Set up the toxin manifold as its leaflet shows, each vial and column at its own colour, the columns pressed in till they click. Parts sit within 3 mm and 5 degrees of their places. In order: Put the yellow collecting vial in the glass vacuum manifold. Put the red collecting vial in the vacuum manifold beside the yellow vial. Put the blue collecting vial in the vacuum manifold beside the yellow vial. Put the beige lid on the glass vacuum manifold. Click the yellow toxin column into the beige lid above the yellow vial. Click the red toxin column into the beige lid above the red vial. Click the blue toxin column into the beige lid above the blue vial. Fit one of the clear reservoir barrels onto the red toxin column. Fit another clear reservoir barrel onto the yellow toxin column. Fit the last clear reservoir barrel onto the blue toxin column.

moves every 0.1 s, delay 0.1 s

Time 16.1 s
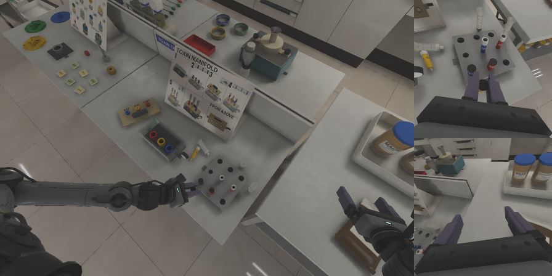C563 R606641278524558578596500470094e615571156 L484690295567569527537500407021e365617275 E529563

L470488544500486500500
L469488545500486500500
L469487545500487500500
L470487544500487500500
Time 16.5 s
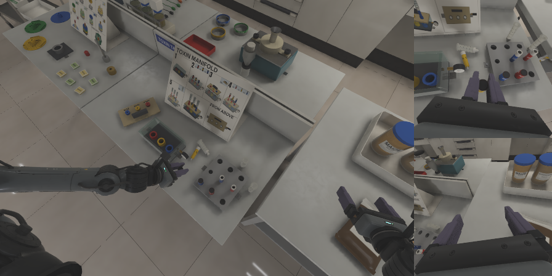C563 R606641278524558578596500470094e615571156 L470684314560569540556500417021e360604279 E529563

L470488544500486500500
L470488544500486500500
L469488543501486501500
L469490543501487501500
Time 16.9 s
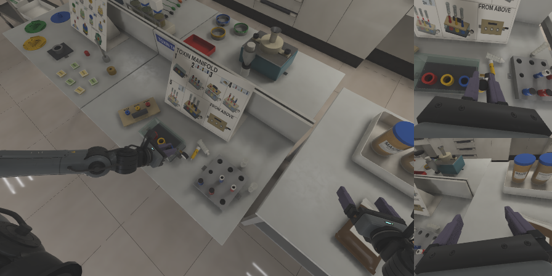C563 R606641278524558578596500470094e615571156 L457679334550569552572500431021e357592283 E529563

L472496539500488500500
L475502534500489500500
L481506526500492500500
L487508519500494500500
